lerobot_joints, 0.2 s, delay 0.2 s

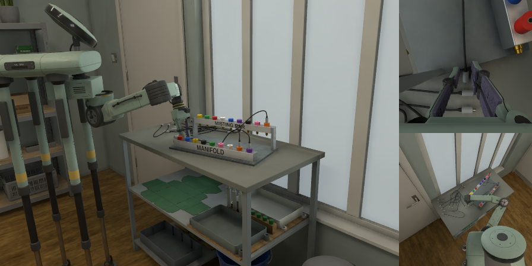R joints 36 109 -88 124 -85 96 142, 623 115 828, 19 -27 -95, -82 -57 0, 24. Torso joints 572. Base. Camera 644 -1546 1313, 3 96 -27, 100 -4 -4
{"j1.pos": 36.5, "j2.pos": 108.6, "j3.pos": -88.4, "j4.pos": 123.9, "j5.pos": -85.3, "j6.pos": 95.9, "j7.pos": 141.9, "grip.pos": 20, "t1.pos": 572.4, "forward.pos": 0.0, "left.pos": 0.0, "turn_left.pos": 0.0}

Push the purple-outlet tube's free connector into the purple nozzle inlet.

{"j1.pos": 36.5, "j2.pos": 108.5, "j3.pos": -88.6, "j4.pos": 123.8, "j5.pos": -85.4, "j6.pos": 95.9, "j7.pos": 141.8, "grip.pos": 0, "t1.pos": 572.3, "forward.pos": -0.1, "left.pos": 0.1, "turn_left.pos": 0.0}
